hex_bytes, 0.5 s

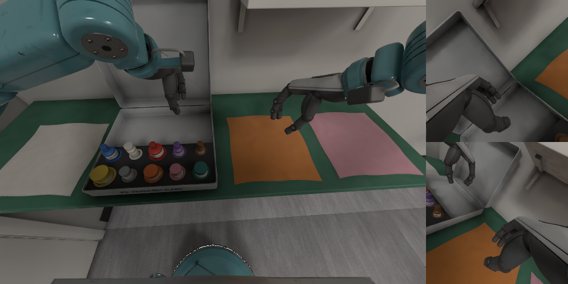R 172 253 247, -18 98 -7, -33 1 94, 36, tips 15 21 125, 21 73 126, 4 72 125. L -89 238 302, 7 100 -1, -3 0 -100, 43, tips 15 -18 124, 21 -76 126, 4 -76 126. Base. Camera 374, 0 81 59, 100 0 0

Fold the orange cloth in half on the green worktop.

42F87C76D7BB698A359F3800800800800800800800800800C198138E380C76B76C8CA800800800800800800800800800800800800
